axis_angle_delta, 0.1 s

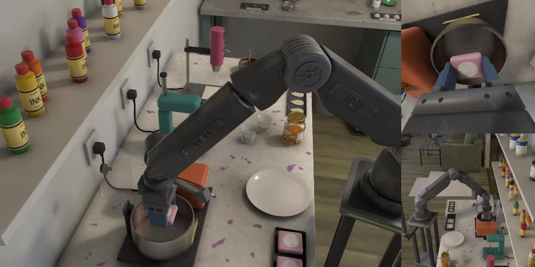R 453 226 96, 0 0 -100, -24 97 0, 54. Camera 111 737 805, 34 -70 -62, -90 -44 0

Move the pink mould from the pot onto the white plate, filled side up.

position: -1.4 -1.8 3.2; rotation: 0.00 0.00 -1.00 2.0; gripper: 5.0
